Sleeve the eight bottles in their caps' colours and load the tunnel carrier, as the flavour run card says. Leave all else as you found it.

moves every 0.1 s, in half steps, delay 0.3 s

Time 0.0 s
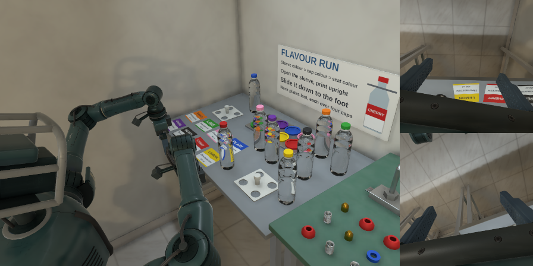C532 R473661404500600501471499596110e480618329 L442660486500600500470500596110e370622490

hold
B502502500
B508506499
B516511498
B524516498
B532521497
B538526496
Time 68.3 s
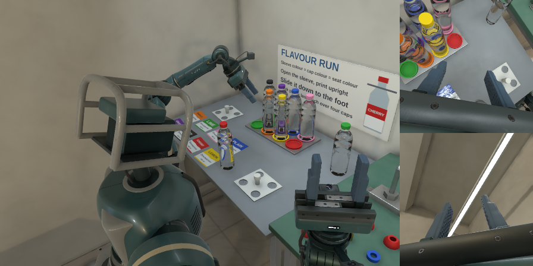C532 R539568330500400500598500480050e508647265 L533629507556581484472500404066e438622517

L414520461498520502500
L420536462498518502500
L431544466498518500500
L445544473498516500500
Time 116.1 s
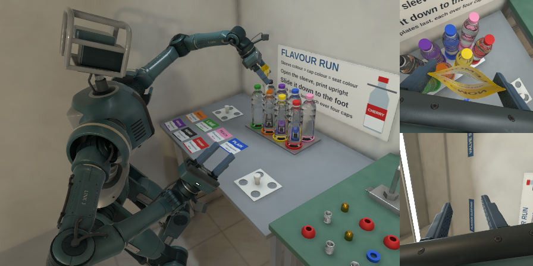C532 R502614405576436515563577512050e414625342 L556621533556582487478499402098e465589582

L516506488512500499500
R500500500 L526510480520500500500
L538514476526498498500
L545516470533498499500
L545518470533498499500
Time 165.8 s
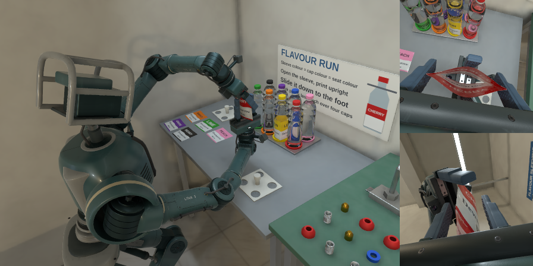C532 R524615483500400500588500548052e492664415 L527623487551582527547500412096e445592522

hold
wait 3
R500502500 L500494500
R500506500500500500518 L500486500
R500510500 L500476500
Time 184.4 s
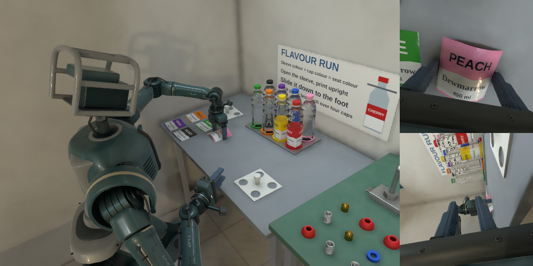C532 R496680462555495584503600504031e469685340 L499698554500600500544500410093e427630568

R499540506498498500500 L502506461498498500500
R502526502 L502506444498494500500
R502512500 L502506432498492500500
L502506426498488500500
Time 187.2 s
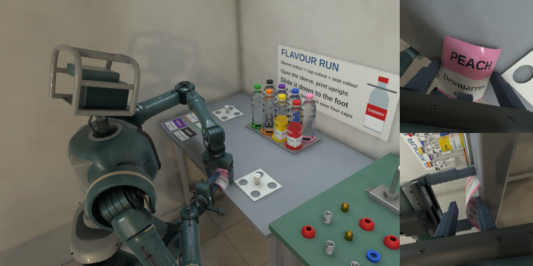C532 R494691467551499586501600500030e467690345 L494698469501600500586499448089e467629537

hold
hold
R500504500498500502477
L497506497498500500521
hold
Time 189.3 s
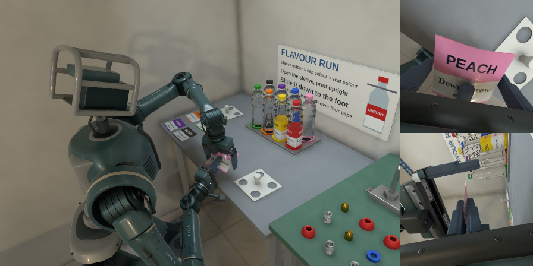C532 R500666470558467575520594526004e467695354 L499674472508599510579500439110e466615535

R521428512524510478500e523504550 L523428511510510492500
R522428509524512478500e529496551 L523428511509510492500
R523432511524512478500 L523432513509510492500
R523436511522510477500 L525436513508512490500
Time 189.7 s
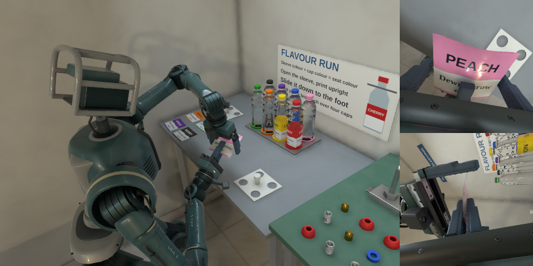C532 R504652472557449564534586539004e468697362 L503660474514598516575500434110e465608533

R523440511522510477500 L525440511508512490500
R523440513522512477500 L525442513510510490500e487466488
R523446513522512477500 L525450513510510490500e481460490
R525452511521510475500 L525454513508510490500e479460490
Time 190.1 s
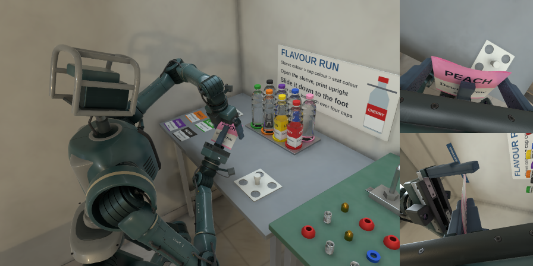C532 R509635475550427547553568550004e477695377 L509643477523595521568500427110e462600531

R523456511519510475500 L526456515506510490500e484470493
R523460511517510476500 L526462515506510490500
R523466513517510476500 L525466513508510490500
R521472514518510478500 L525470513508510490500
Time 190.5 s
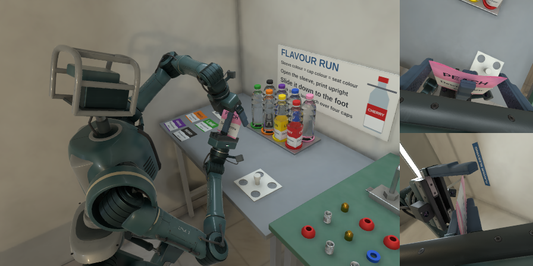C532 R514624478538412530569548555004e484689388 L515632480531592525562500422110e459592529

R519476512516510478500 L523476513506510490500
R519480512514510479500 L521482514504508491500
R519484512514508479500 L521484512505508493500
R519488510512506481500 L521488512505508493500
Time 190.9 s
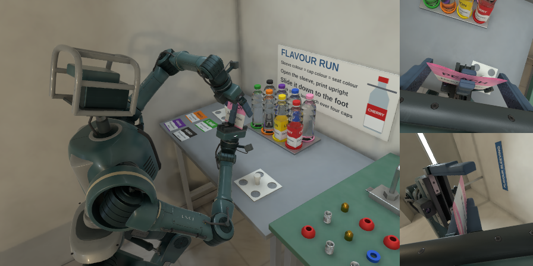C532 R518617480525405517578530554004e488683397 L520626482539588527557500418110e458590529

R517492511510506481507 L521492512504508491500
R516496509511508483500 L519498512505508493500
R512498510509506486500 L517500511505506493500
R507498505504504491500 L511500506
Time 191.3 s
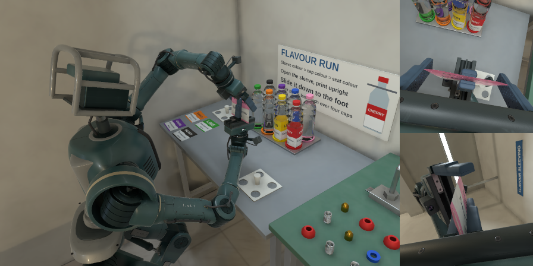C532 R522614483508400505585509551007e491673410 L525623485547584528551500414110e456590530

hold
hold
hold
hold
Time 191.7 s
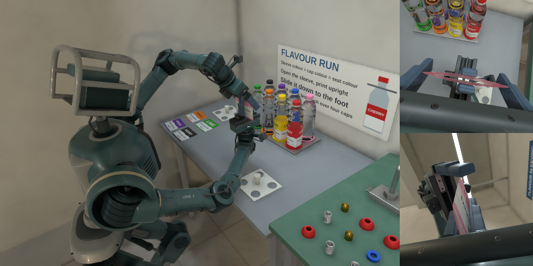C532 R524614484500400501588500548011e491668416 L527623487550582528549500413110e456591531

hold
L498498502
R500500502500500500514 L499496504500498500492
hold
R500500500
hold
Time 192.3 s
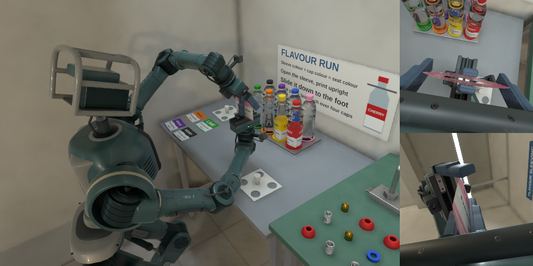C532 R524614484501400501588501548015e491668416 L527622487550582528549500413107e456590531

hold
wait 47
R500500500500500500527
hold
hold
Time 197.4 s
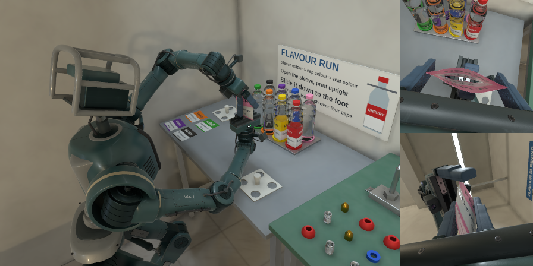C532 R524614484501400501588501548025e491668416 L527622487550582528550500413102e456590531

hold
hold
hold
L500500500500500500497
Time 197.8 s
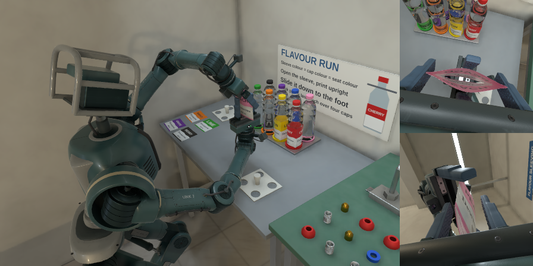C532 R524614484501400501588501548052e491668416 L527622487550582528550500413102e456590531

R500502500
hold
R500504500
R500506500 L500500500500500500497
R500506500 L500500500500500500496
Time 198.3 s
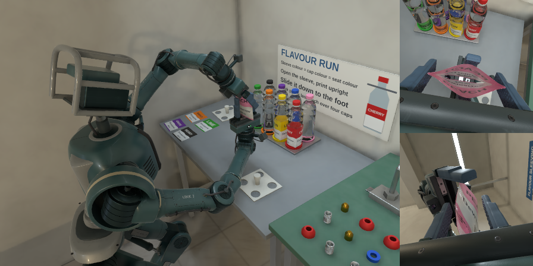C532 R524614484501400501588501548052e491668416 L527622487550582528550500413099e456590531

R500504500
L500500500500500500503
hold
hold
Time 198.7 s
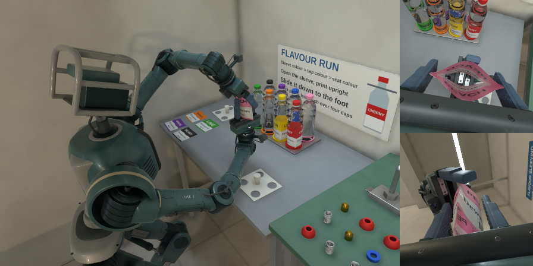C532 R524615484501400501588501548052e491669416 L527622487550582528550500413095e456590531

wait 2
R500502500 L500492500
R500506500500500500518 L500486500
R500510500 L500476500
R500512500 L500466500
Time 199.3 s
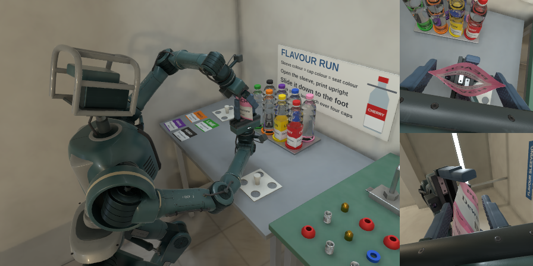C532 R524615484501400501588501548052e491669416 L527622487550582528550500413098e456590531

R498512500 L500456500
R498514500 L500450500
R500514500 L500448500
R500514498 L502450500
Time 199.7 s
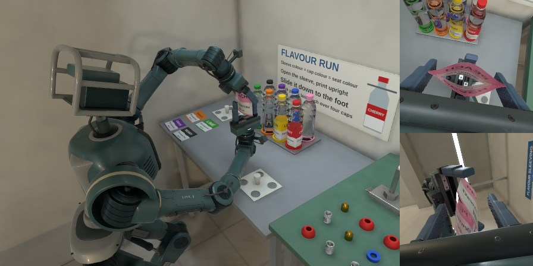C532 R524617484501400501588501548070e490669416 L527616488550582528550500413098e455588529

R495514487499500504500 L508462507500504500500
R490512473497500507480 L517474513500508500500
R482510453494500511500 L529492522500512500500
R474508436491502516500 L537508529500516500500
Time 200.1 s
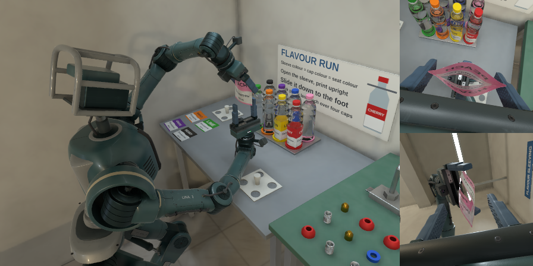C532 R524620484501400501588501548070e490671415 L527605488550582528549500413098e454584526

R473508420490502521500 L547522539500522500500
R472506410489502523500 L555532545500526500500
R476506407489500523500 L557538547500526500500
R481508402489500523500 L559538547500528498500
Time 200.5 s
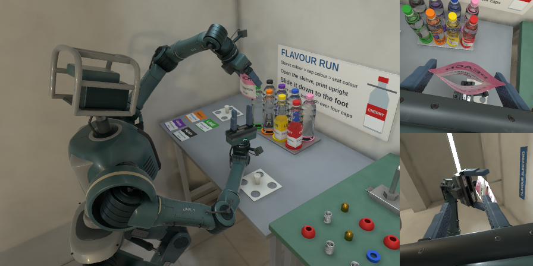C532 R520622472512401506587513547050e489682394 L534604493552582523540500408098e455588529

R491508402491502522500 L559538547498528498500
R497510400491502522500 L558538549498528500500
R505510401489500523500 L552534542500526500500
R513510399489500523500 L546530535500522498500
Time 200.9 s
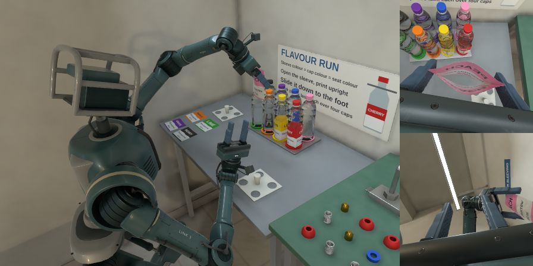C532 R516625451530406516583534544050e482689367 L547612504556582511520500402098e458597535

R518510402491502522500 L534522525500516498500
R520512404491502522500 L520514518502510500500
R520514402489502523500 L510506508
R520514402489502523500 L504502501500502500500
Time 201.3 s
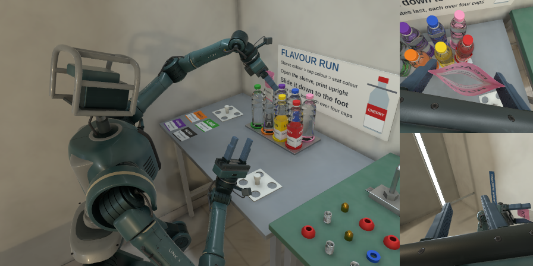C532 R518627429546415524576552540050e472683341 L558620513557582500502499400098e461603536

R516514404489502523500 L500500500
R513512409491502522500
R507510429493502516500
R504506452496502511500
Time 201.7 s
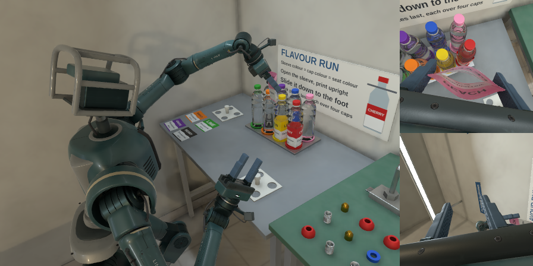C532 R522630408560426531566568533050e461663318 L560621514557582499498500400098e462604535

R504502472497502507500
hold
hold
hold
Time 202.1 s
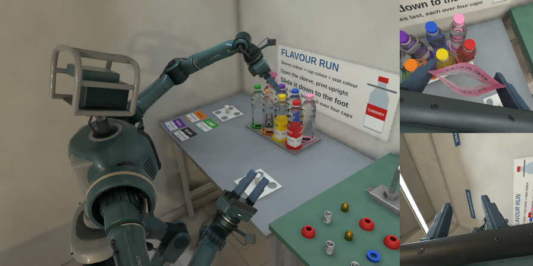C532 R523632395568435534558576529050e456647311 L559621515557582499498500400098e462604535

hold
hold
hold
L502500498
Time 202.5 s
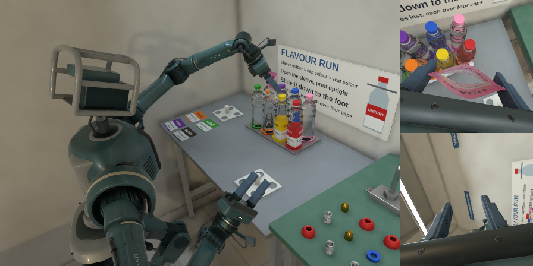C532 R524632394569436534558577528050e455645310 L559621515557582499498500400098e462604535

hold
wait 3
L497500503 B501499499
L491500508 B502499498
R500502500 L488500511500498500500 B503498497
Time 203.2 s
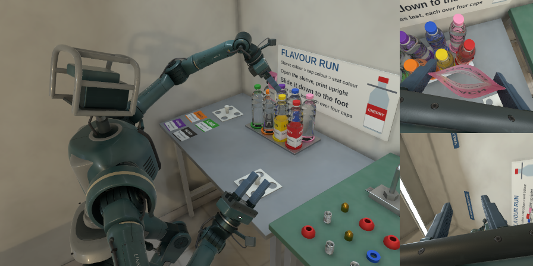C532 R524632394569436534558577528050e455645310 L560621514557582499498500400098e462604535

L485500514 B504498495
L481500518500498500500 B506497493
L478500521500496500500 B507496492
L473500526 B508495491
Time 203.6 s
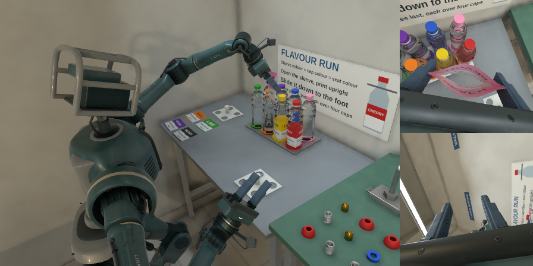C532 R525632392569436533558577528050e455645309 L559621515557582499498500400098e462604537

L467500530500496500500 B509494490
L466500532500494500500 B510494489
L462502535500494502500e462498535 B511494488
L459500537500494502500 B512493486
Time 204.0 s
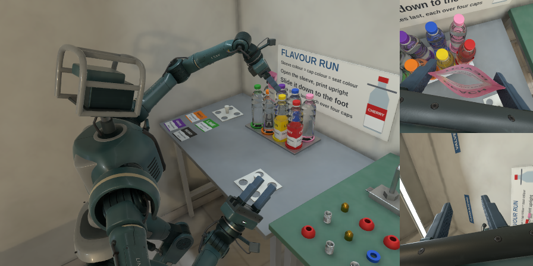C532 R527632388570436531559577526050e456645307 L559621515558582499498500400098e464605541

L457500538500494500500 B512492485
L455500538500494500500 B513492485
L454500543500494500500 B513492485
L452500545500494500500 B514492485
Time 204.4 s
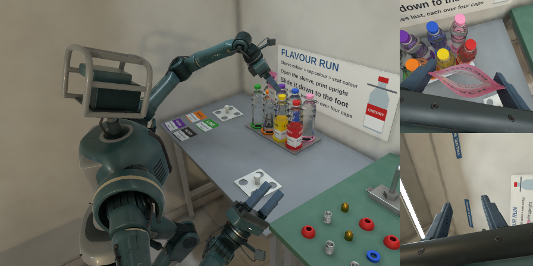C532 R531632381571436528560577524050e456645303 L560621514557582499499500400098e466605545

L452500543500494502500 B514491484
L452500543500494502500 B514491484
L452500543500494500500 B514492484
L452500543500494500500 B514492484
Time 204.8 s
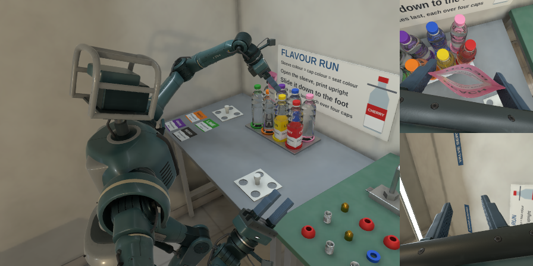C532 R535632373573436525561577521050e456645298 L559621515557582499499500400098e468607548

L454500543500494500500 B514492484
L455500540500494500500 B513492485
L455500540500494502500 B512492486
L459500537500494502500 B512493487
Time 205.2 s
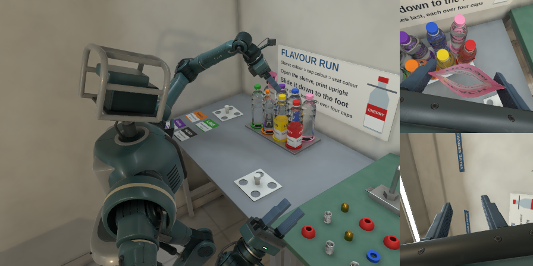C532 R539632365574436521562577518050e457645294 L560621514558582499499500400098e471610550

L462500533500496500500 B511493487
L466500532498496500500 B510494488
L467498530500496500500 B509494489
L471500527500496500500 B509495491
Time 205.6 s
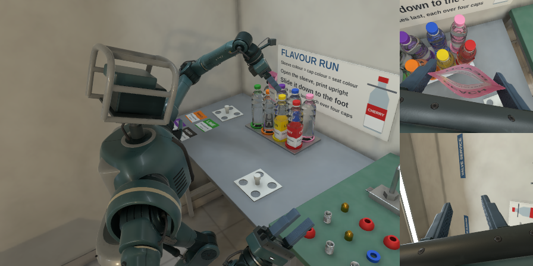C532 R541632357575436518562577515050e456645290 L560621514558582499499500400098e474614550

L476502522 B508496492
L479500519500498502500 B506497493
L485500516500498502500 B504497494
L488500511500498500500 B503498496
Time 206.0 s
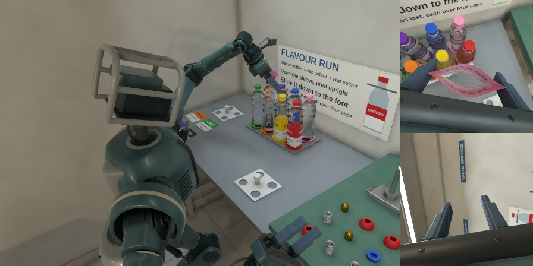C532 R543632352575436516563577513050e456645287 L560621514558582499498500400098e476616550

L493500506 B503498498
L497500503
hold
hold
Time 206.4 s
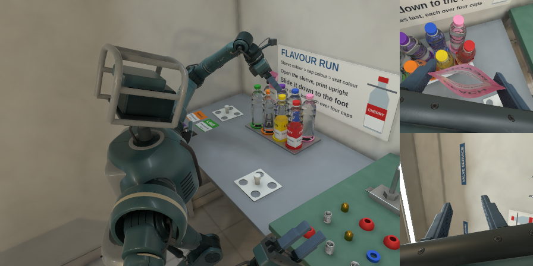C532 R544632349575436515563577512050e456645286 L560621514557582499498500400098e477617549

hold
hold
L507498505500502500500
L514496509500506500500
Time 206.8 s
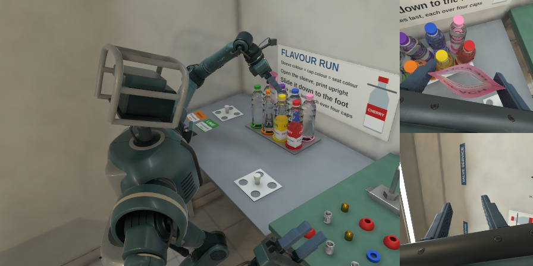C532 R544632349575436515563577512050e456645286 L560621514557582499498500400098e477617549

L526492517500510500500
L538486523500514500500
L549482528500518500500
L554482533500520500500
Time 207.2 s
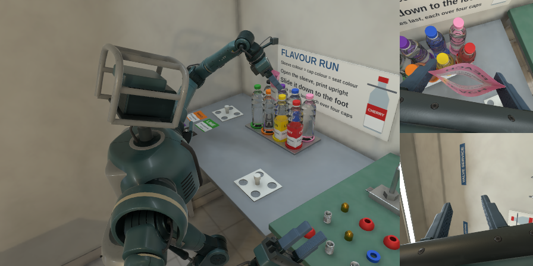C532 R544632349575436515563577512050e456645286 L563620516557582496494500400098e478617548

L554492533500522500500
L552502534500522498500
L545510529500518498500
L538516525502516500500
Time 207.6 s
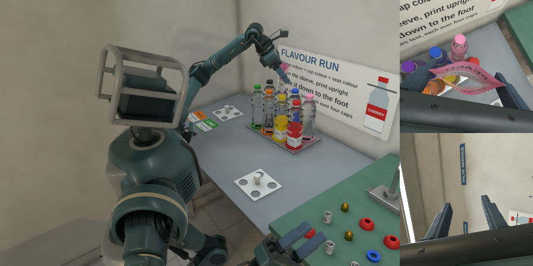C532 R544632349575436515563577512050e456645286 L574617523555582488479499402098e485615545

L526516517502512500500
L516514509500506498500
L505508505500502498500
hold
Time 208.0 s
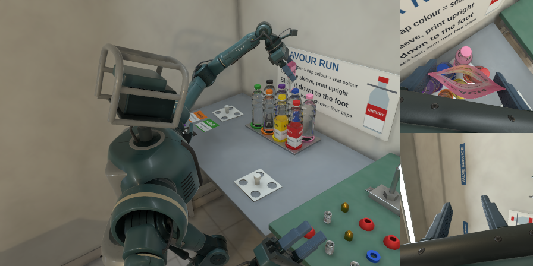C532 R544632349575436515563577512050e456645286 L583620529554582481467500406098e490614542

L500500500
hold
hold
L507502494504500499500
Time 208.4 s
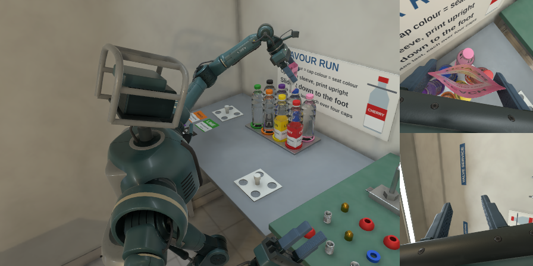C532 R544632349575436515563577512050e456645286 L584621529554582481466500406098e490615542

L515504486510498498500
L526508476520496496500
L534512468525496493500
L539514463529494492500
L541514463531494491500
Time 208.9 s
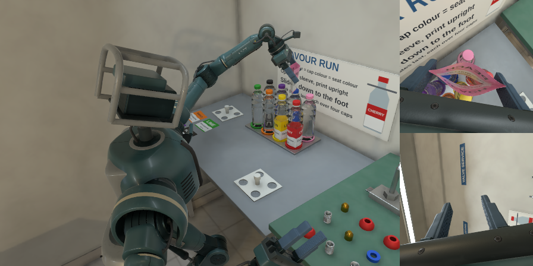C532 R544632349575436515563577512050e456645286 L586622528555582485467505406098e492614541

L538512467527494492500e524484477
L531512473523496493500
L521512485515498495500
L511516496507498496500
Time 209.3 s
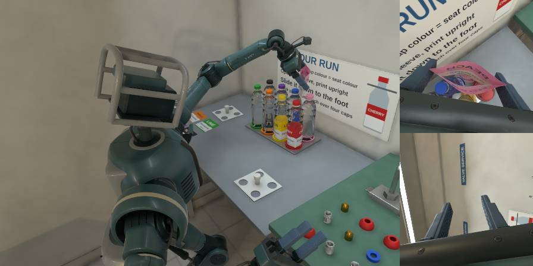C532 R544632349575436515563577512050e456645286 L595625520560580506472528408098e498612537

L505518505502498500500
L502518508496500501495
L502516510489500504500
L503514512481500506500
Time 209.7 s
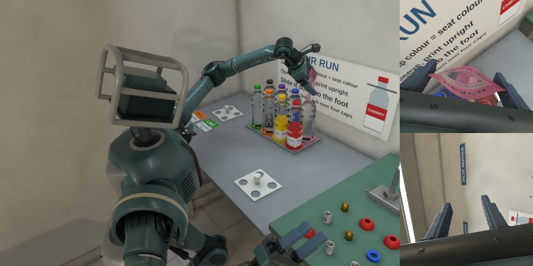C532 R544632349575436515563577512050e456645286 L599628517562577515475538411098e500612535

L504512509473500508500
L504512511469500509500
L504512511469500509500
L503514512471500508500
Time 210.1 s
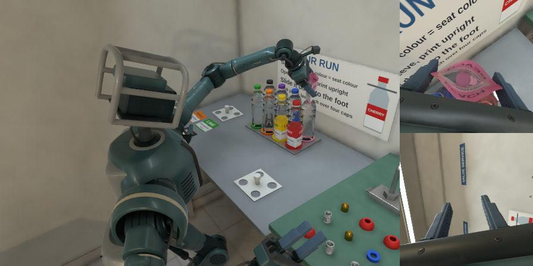C532 R544632349575436515563577512050e456645286 L599631519560580506474527407093e500614536

L502518508479500507500
L501522506488500503494
L500526502494500501500
L500530500498500502490
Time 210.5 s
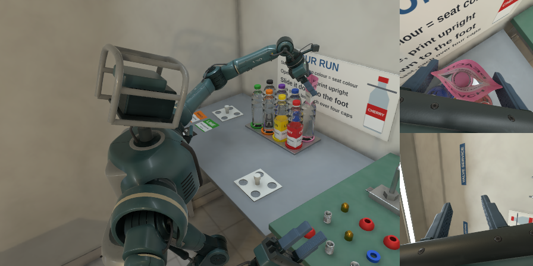C532 R544632349575436515563577512050e456645286 L600634522555583488473504404093e501616535

L500534500501500506500
L498536500504500509490
L498536500505500515490
L498538500507500521500
